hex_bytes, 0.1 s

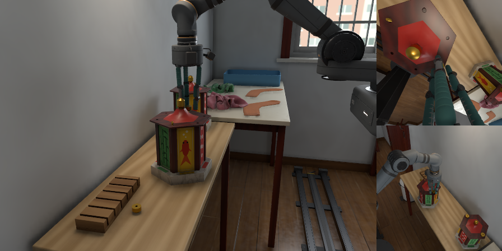R -3 246 965, 0 100 0, -95 0 33, 35. Base. Camera 1214, 0 31 95, 100 1 0

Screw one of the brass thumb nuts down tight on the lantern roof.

8008008007FF7F8575BA1800800800
